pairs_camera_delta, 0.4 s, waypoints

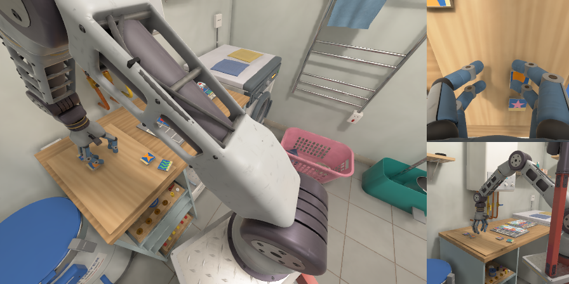R -425 44 607, 1 65 76, -57 63 -53, 42, tips 18 -29 147, 18 29 146, -18 29 147, -18 -29 147. Base. Camera 1345, 0 -66 -75

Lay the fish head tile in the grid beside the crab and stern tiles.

position x=-59 y=+23 z=-5 rotation rx=-0.5 ry=+0.1 rz=+0.9 grip=+1 thumb thumb_x=+0 thumb_y=+0 thumb_z=+0 index index_x=+0 index_y=+0 index_z=+0 middle middle_x=+0 middle_y=+0 middle_z=+0 ring ring_x=+0 ring_y=+0 ring_z=+0 | base forward=+0 left=+0 turn_left=+0.0
